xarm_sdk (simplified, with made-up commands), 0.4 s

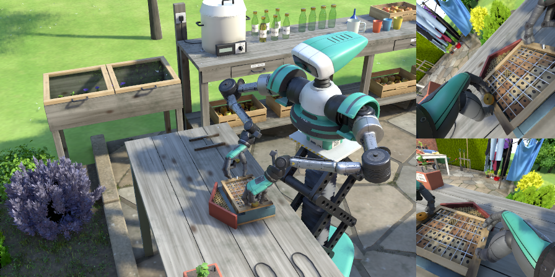R 424 -91 97, 21 46 -86, 95 -30 8, 52, tips 15 13 124, 24 80 125, 6 80 125, -10 40 66, -21 39 60. L 482 103 102, -1 -1 -100, -87 50 0, 33, tips 15 -23 125, 24 -71 126, 6 -71 125, -10 -40 66, -21 -40 59. Base. Camera 1414 1174 1263, -48 -71 -52, -82 57 -4
right.set_servo_cartesian([423.7, -90.8, 97.3, 174.8, -29.9, 75.2])
right.set_gripper_position(458)
right.move_thumb(15.4, 13.4, 124.5)
right.move_index(23.6, 79.9, 125.1)
right.move_middle(6.4, 80.4, 124.8)
right.move_ring(-9.7, 40.1, 66.1)
right.move_little(-21.3, 39.4, 59.6)
left.set_servo_cartesian([482.3, 102.6, 101.9, 179.9, -0.5, -120.0])
left.set_gripper_position(295)
left.move_thumb(15.0, -22.6, 124.7)
left.move_index(24.0, -70.8, 125.8)
left.move_middle(5.8, -71.0, 125.2)
left.move_ring(-9.9, -40.3, 66.2)
left.move_little(-21.3, -39.7, 58.9)
base.move(0.0, 0.0, 0.0)

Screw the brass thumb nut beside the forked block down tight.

right.set_servo_cartesian([424.1, -91.0, 90.5, 174.4, -29.5, 75.3])
right.set_gripper_position(476)
right.move_thumb(10.3, 11.7, 124.4)
right.move_index(23.5, 79.6, 125.6)
right.move_middle(6.3, 80.4, 125.6)
right.move_ring(-9.8, 40.9, 65.8)
right.move_little(-21.0, 39.3, 60.2)
left.set_servo_cartesian([484.0, 102.5, 100.6, 179.3, -0.1, -70.9])
left.move_thumb(15.0, -22.2, 124.7)
left.move_index(24.0, -70.9, 125.8)
left.move_middle(5.8, -71.1, 125.2)
left.move_ring(-9.9, -40.4, 66.2)
left.move_little(-21.3, -38.7, 59.9)
base.move(0.0, 0.2, 0.0)
